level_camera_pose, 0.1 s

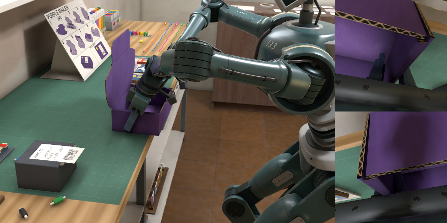R -65 591 1430, -52 85 9, -17 0 -99, 9. L -103 586 1209, -40 91 4, -14 -1 -99, 28. Base. Camera 615, 1 41 91, 100 -3 0
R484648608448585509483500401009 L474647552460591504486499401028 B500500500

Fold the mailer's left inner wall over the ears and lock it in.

R484648608448585509483500401006 L474647553460591504486498401021
